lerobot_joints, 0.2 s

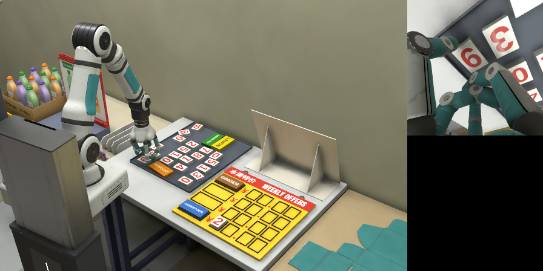R joints -7 21 130 0 29 105, 451 49 42, 0 0 -100, -14 -99 0, 52, tips 0 -49 147, -14 4 118, 15 22 147, -16 22 146, 20 7 91. Torso joints 666. Base. Camera -870 -1069 1173, 72 45 -52, 51 -86 -4
{"j1.pos": -7.1, "j2.pos": 20.9, "j3.pos": 130.0, "j4.pos": -0.4, "j5.pos": 29.1, "j6.pos": 105.2, "grip.pos": 33, "thumb_x.pos": 0.0, "thumb_y.pos": -49.1, "thumb_z.pos": 146.7, "index_x.pos": -13.9, "index_y.pos": 4.1, "index_z.pos": 117.7, "middle_x.pos": 15.3, "middle_y.pos": 21.5, "middle_z.pos": 147.0, "ring_x.pos": -15.8, "ring_y.pos": 21.6, "ring_z.pos": 146.5, "little_x.pos": 20.1, "little_y.pos": 7.2, "little_z.pos": 91.5, "t1.pos": 666.0, "forward.pos": 0.0, "left.pos": 0.0, "turn_left.pos": 0.0}

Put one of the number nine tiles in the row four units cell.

{"j1.pos": -7.0, "j2.pos": 20.8, "j3.pos": 130.1, "j4.pos": -0.3, "j5.pos": 29.1, "j6.pos": 105.0, "grip.pos": 33, "thumb_x.pos": 0.0, "thumb_y.pos": -49.3, "thumb_z.pos": 146.7, "index_x.pos": -17.0, "index_y.pos": 5.6, "index_z.pos": 113.2, "middle_x.pos": 15.4, "middle_y.pos": 21.5, "middle_z.pos": 147.0, "ring_x.pos": -15.7, "ring_y.pos": 21.3, "ring_z.pos": 146.4, "little_x.pos": 20.2, "little_y.pos": 6.7, "little_z.pos": 93.3, "t1.pos": 666.0, "forward.pos": 0.0, "left.pos": 0.1, "turn_left.pos": 0.0}
